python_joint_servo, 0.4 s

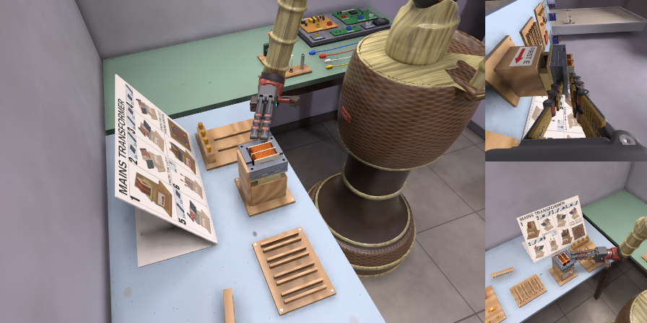R joints 16 16 86 65 97 90 -77, 529 146 142, 39 92 2, -1 -2 100, 15. Torso joints 254. Base. Camera 669 705 680, -11 -67 -73, -97 22 -6
arm.servo_j([0.276, 0.282, 1.501, 1.137, 1.696, 1.565, -1.352])
arm.gripper.move(0.015)
torso.move(0.254)
base.move(0.000, 0.000, 0.000)

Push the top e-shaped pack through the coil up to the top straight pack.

arm.servo_j([0.317, 0.304, 1.480, 1.114, 1.656, 1.573, -1.329])
